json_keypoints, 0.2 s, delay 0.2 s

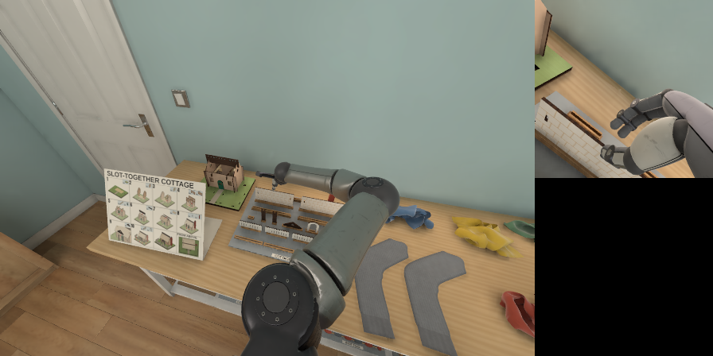R 200 -662 129, 25 0 -97, 0 -100 0, 18, tips 12 24 105, 20 54 105, 5 55 105, -8 34 55. Base. Head -75 40. Camera 72 -85 676, 20 -74 -64, -96 -27 0
{"arm": {"points": [169.9, -662.2, 245.7, 199.6, -643.3, 129.4, 199.5, -681.3, 129.4], "thumb": [12.2, 23.9, 104.5], "index": [20.0, 54.2, 105.2], "middle": [5.4, 54.7, 105.5], "ring": [-8.4, 34.1, 55.2]}, "base": [0.0, 0.0, 0.000], "head": [-1.301, 0.698]}

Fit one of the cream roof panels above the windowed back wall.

{"arm": {"points": [168.6, -660.1, 216.6, 198.3, -645.5, 100.3, 198.2, -675.0, 100.3], "thumb": [12.2, 28.9, 104.5], "index": [20.0, 49.7, 105.2], "middle": [5.4, 49.6, 105.5], "ring": [-8.5, 34.1, 55.3]}, "head": [-1.299, 0.699]}
